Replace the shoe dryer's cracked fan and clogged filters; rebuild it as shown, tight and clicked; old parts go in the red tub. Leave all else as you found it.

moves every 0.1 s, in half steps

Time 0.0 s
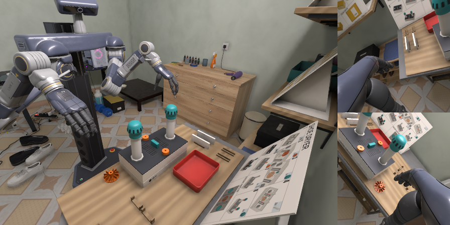C528 R425580369500600500592500461096t515488623i521606624m504606625r487607622l472604602e343580382 L497579459500600500408500539096t515512623i521394624m504394625r487393622l472396602e420581474

R500498502 L500498502
R498496502 L498496502
R498488504e500490500 L498490504e500490500
R498478504e500480500 L498480504e500480500
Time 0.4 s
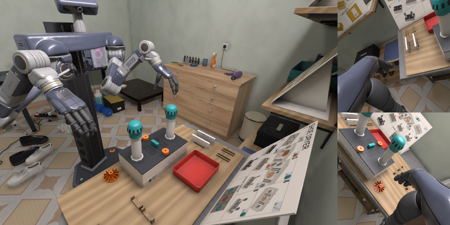C528 R425578369500600500592500461096t515488623i521606624m504606625r487607622l472604602e343579382 L497577459500600500408500539096t515512623i521394624m504394625r487393622l472396602e420580474

R500470504e500472500 L500470504e500470500
R500462504e502464500 L500462502e502464500
R500452502e502456498 L500454502e502456500
R498446502e502450496 L498446504e502450498
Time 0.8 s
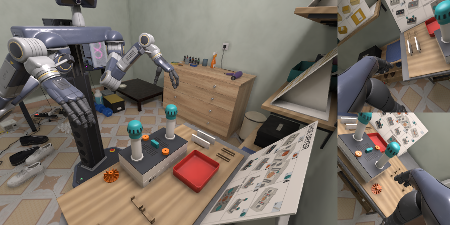C528 R425569369500600500592500461096t515488623i521606624m504606625r487607622l472604602e343571382 L497568458500600500408500539096t515512623i521394624m504394625r487393622l472396602e420572473

R498448502e502452496 L498448504e502452498
R500454504e502458498 L500456502e502458500
R500458504e502460500 L500460502e500460500
R500458504e500460500 L500458502e500460500
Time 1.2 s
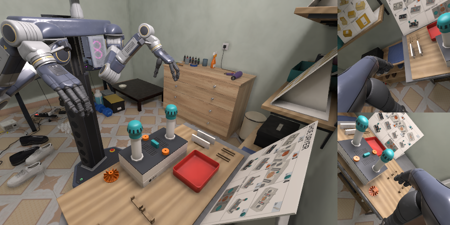C528 R425559369500600500592500461096t515488623i521606624m504606625r487607622l472604602e343561381 L497559458500600500408500539096t515512623i521394624m504394625r487393622l472396602e421562473

R498460502e500462502 L498460504e500460500
R498458502e500460500 L498458504e500460500
R500458504e500462500 L498460504e500460500
R500456504e502460500 L500458502e500458500
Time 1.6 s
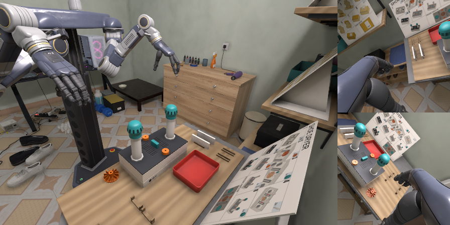C528 R425550369500600500592500461096t515488623i521606624m504606625r487607622l472604602e343552381 L497550459500600500408500539096t515512623i521394624m504394625r487393622l472396602e420553473

R500456504e502458500 L500456502e500456500
R498456502e500456500 L498454504e500456500
R498456502e500458500 L498456504e500458500
R498454504e502458500 L498456504e500458500
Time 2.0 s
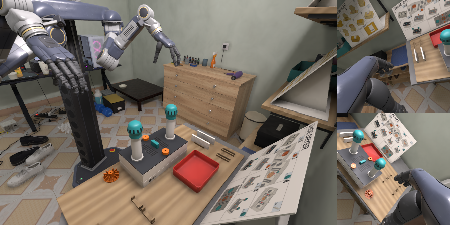C528 R425541369500600500592500461096t515488623i521606624m504606625r487607622l472604602e343542381 L497540458500600500408500539096t515512623i521394624m504394625r487393622l472396602e420544473

R500456504e502458500 L500456502e500458500
R500458504e500458500 L500458504e500458500
R500458504e500458500 L500458504e500458500
R498456504e500458500 L498458504e500458500
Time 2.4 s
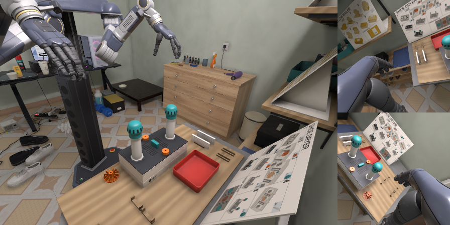C528 R425532369500600500592500461096t515488623i521606624m504606625r487607622l472604602e343533381 L497531459500600500408500539096t515512623i521394624m504394625r487393622l472396602e420534473

R498456502e500460500 L498458502e500458500
R498458502e500460500 L498458502e500460500
R500458504e502460500 L500458504e500460500
R500462504e500464502 L500464504e500462502
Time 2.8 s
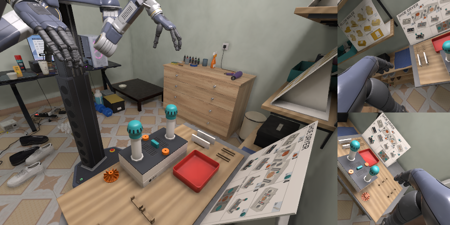C528 R425523369500600500592500461096t515488623i521606624m504606625r487607622l472604602e343524381 L497522458500600500408500539096t515512623i521394624m504394625r487393622l472396602e420525473

R500470504e498470506 L500472504e496468504
R498480504e498480504 L498482504e498480502
L498490504
hold
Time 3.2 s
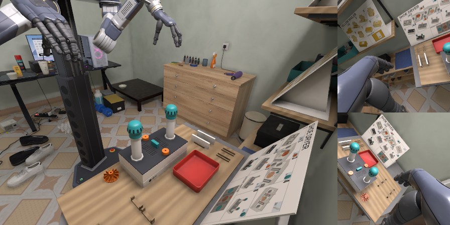C528 R425520369500600500592500461096t515488623i521606624m504606625r487607622l472604602e343520382 L497519459500600500408500539096t515512623i521394624m504394625r487393622l472396602e420521474

hold
hold
hold
L498498504
B504502496
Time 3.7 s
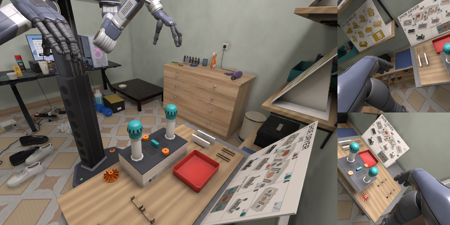C528 R425520369500600500592500461096t515488623i521606624m504606625r487607622l472604602e343519382 L497519458500600500408500539096t515512623i521394624m504394625r487393622l472396602e420521474

B512507488
B523513479
B533518470
B541522462
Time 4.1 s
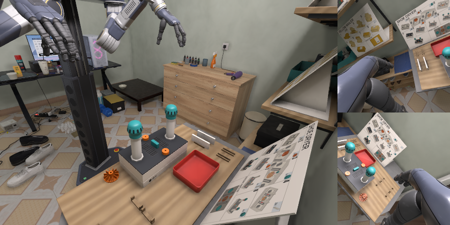C528 R426519367500600500589500455096t515488623i521606624m504606625r487607622l472604602e346519385 L503518452500600500411500545096t515512623i521394624m504394625r487393622l472396602e429521472

B547525456
B551526453
B553527451
B552527452
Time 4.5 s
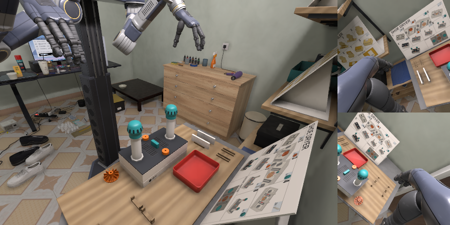C528 R433520362500600500582500443096t515488623i521606624m504606625r487607622l472604602e355519391 L522519435500600500418500557096t515512623i521394624m504394625r487393622l472396602e449521465

B550525454
B545523459
B537520465
B528516473
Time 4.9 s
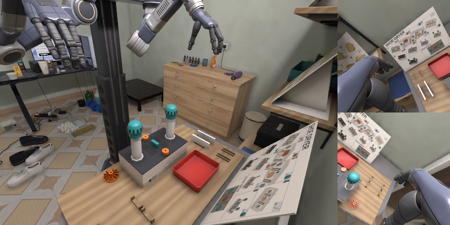C528 R437520356500600500574500433096t515488623i521606624m504606625r487607622l472604602e363520395 L534519418500600500426499567096t515512623i521394624m504394625r487393622l472396602e465521457

B519510482
B509505491
hold
hold
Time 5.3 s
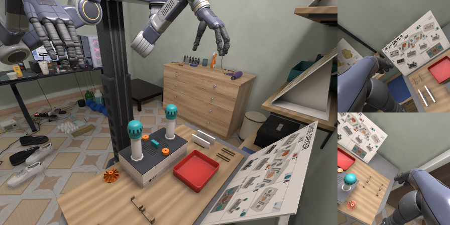C528 R437520355500600500572500431096t515488623i521606624m504606625r487607622l472604602e365520397 L537519413500600500428500569096t515512623i521394624m504394625r487393622l472396602e469521455

hold
hold
hold
hold
